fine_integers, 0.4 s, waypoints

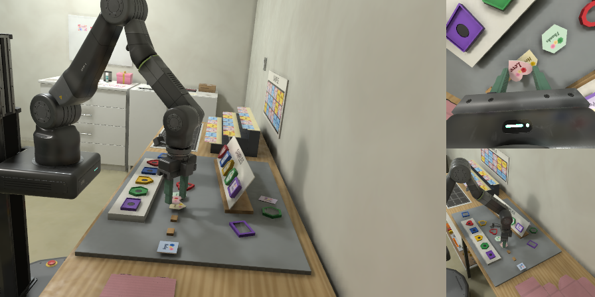R 507 -249 59, 0 0 -100, 58 81 0, 48. Base. Camera 597 -1148 487, 3 96 -29, 99 0 10
50728,-24880,5893,9641,29871,-51,4772,0,0,0

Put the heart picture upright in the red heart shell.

45330,-9379,7860,9649,29892,-11,4479,0,-21,-1
